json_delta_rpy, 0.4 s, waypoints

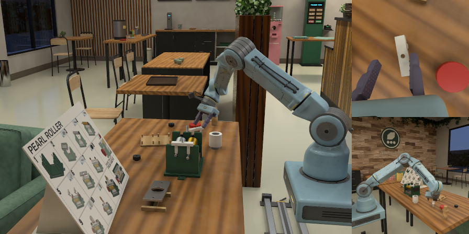R 542 -319 59, 47 43 -77, 66 -75 -2, 52. Base. Camera 399 1298 547, 14 -95 -27, -99 -14 0

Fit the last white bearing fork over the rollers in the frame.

{"arm": {"position": {"x": 5.2, "y": 9.8, "z": -23.2}, "rotation": {"roll": 0.0, "pitch": 0.0, "yaw": -0.1}}}
